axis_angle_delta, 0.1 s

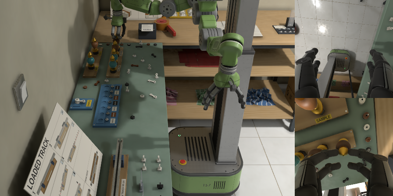R 531 -314 100, 0 -1 -100, -27 -96 1, 19, tips 18 -18 131, 18 17 131, -18 16 130, -18 -15 130. L 54 565 210, 0 0 -100, 100 7 0, 126, tips 18 74 147, 18 -74 147, -18 -74 147, -18 74 147. Base. Camera 348 1728 1016, 0 -83 -56, -100 0 -1

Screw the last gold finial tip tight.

right position: 0.0 0.0 -0.1; rotation: 0.42 0.86 -0.30 0.1; gripper: 0.4; thumb: 0.0 0.2 -0.2; index: 0.0 -0.5 -0.3; middle: 0.0 -0.3 -0.2; ring: 0.0 0.3 -0.2
left position: 0.0 0.0 0.0; rotation: -0.63 0.77 -0.04 0.1
base: 0.0 0.0 0.0
